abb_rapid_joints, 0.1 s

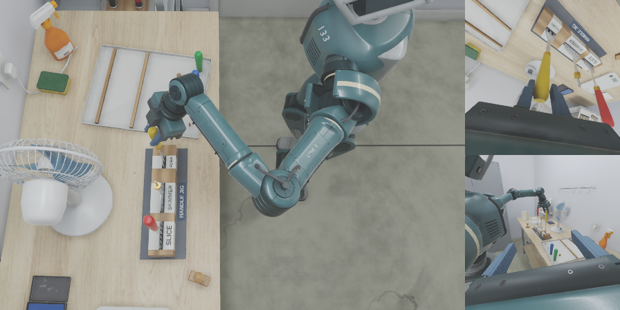R joints -6 45 53 127 -40 86 -49, 275 -286 1283, 27 96 -7, 93 -25 27, 110. L joints 121 63 -109 108 -103 87 -104, 508 362 1192, 43 27 -86, -55 84 -1, 31. Torso joints 487. Base. Camera 267 732 2235, 3 -32 -95, -99 -17 3
T_ROB_R: MoveAbsJ [-6.0,45.5,53.2,126.9,-40.3,85.5,-49.1], vmax, fine, tool0;
T_ROB_R: g_MoveTo 110.0;
T_ROB_L: MoveAbsJ [121.5,63.1,-108.6,107.8,-103.3,86.9,-103.9], vmax, fine, tool0;
T_ROB_L: g_MoveTo 31.2;
Set_torso [487.1];
Set_base [0.0,0.0,0.0];

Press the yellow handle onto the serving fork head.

T_ROB_L: MoveAbsJ [121.3,63.2,-108.7,108.0,-103.5,86.7,-103.8], vmax, fine, tool0;
T_ROB_L: g_MoveTo 46.1;
Set_base [-0.1,-0.1,0.0];
